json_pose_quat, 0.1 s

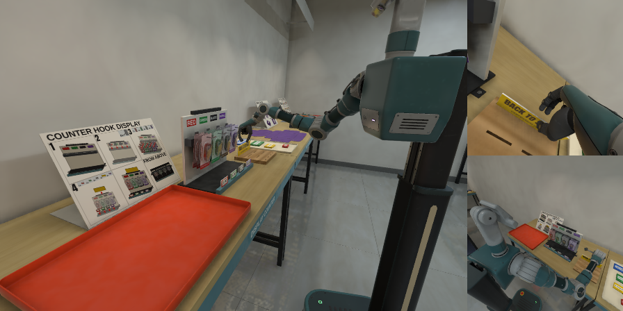R 567 -559 97, 5 -2 -100, 97 -23 6, 19, tips 14 30 124, 24 64 125, 6 64 125, -10 40 66, -21 39 60. Base. Camera 394 792 400, 17 -94 -28, -98 -18 2
{"arm": {"position": [0.567, -0.559, 0.097], "rotation": [0.023, 0.785, 0.619, 0.015], "gripper": 0.019, "thumb": [0.014, 0.030, 0.124], "index": [0.024, 0.064, 0.125], "middle": [0.006, 0.064, 0.125], "ring": [-0.010, 0.040, 0.066], "little": [-0.021, 0.039, 0.060]}, "base": [0.000, 0.000, 0.000]}

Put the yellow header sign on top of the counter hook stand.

{"arm": {"position": [0.567, -0.558, 0.085], "thumb": [0.015, 0.030, 0.124], "little": [-0.022, 0.040, 0.059]}}
